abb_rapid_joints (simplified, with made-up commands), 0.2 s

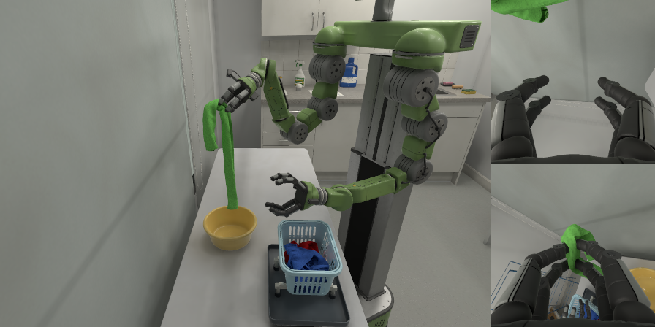R joints -4 1 48 109 56 -109 166, 592 -75 560, 85 41 -34, 6 -71 -70, 0, tips 16 -6 146, 18 9 147, -18 6 148, -18 -9 148. L joints -6 -37 22 100 -15 22 -3, 516 140 320, 96 -15 24, 26 8 -96, 74, tips 18 45 146, 18 -45 147, -18 -45 146, -18 45 146. Torso joints 790. Base. Camera 904 804 821, -36 -82 -45, -91 41 -2
T_ROB_R: MoveAbsJ [-3.8,0.7,48.5,109.2,55.7,-109.1,165.5], v10, fine, tool0;
T_ROB_R: g_MoveTo 0.0;
T_ROB_R: Set_thumb [16.4,-6.3,146.0];
T_ROB_R: Set_index [18.4,9.3,147.4];
T_ROB_R: Set_middle [-18.4,6.3,148.1];
T_ROB_R: Set_ring [-18.4,-8.7,147.5];
T_ROB_L: MoveAbsJ [-5.9,-36.6,22.3,99.9,-15.0,21.6,-2.6], v10, fine, tool0;
T_ROB_L: g_MoveTo 74.3;
T_ROB_L: Set_thumb [18.1,45.2,146.4];
T_ROB_L: Set_index [18.4,-45.0,146.6];
T_ROB_L: Set_middle [-18.4,-45.1,146.5];
T_ROB_L: Set_ring [-18.4,45.1,146.4];
Set_torso [790.1];
Set_base [0.0,0.0,0.0];

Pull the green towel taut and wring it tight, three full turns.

T_ROB_R: MoveAbsJ [-3.8,0.7,48.5,109.3,55.7,-109.0,165.5], v10, fine, tool0;
T_ROB_R: Set_thumb [18.1,30.6,118.0];
T_ROB_R: Set_index [18.4,-42.6,100.9];
T_ROB_R: Set_middle [-18.4,-44.7,100.1];
T_ROB_R: Set_ring [-18.4,41.7,101.9];
T_ROB_L: MoveAbsJ [-6.3,-36.4,22.4,100.8,-29.6,19.7,-15.0], v100, fine, tool0;
T_ROB_L: g_MoveTo 74.6;
T_ROB_L: Set_thumb [18.1,45.4,146.4];
T_ROB_L: Set_index [18.4,-45.3,146.6];
T_ROB_L: Set_middle [-18.4,-45.3,146.5];
T_ROB_L: Set_ring [-18.4,45.4,146.4];
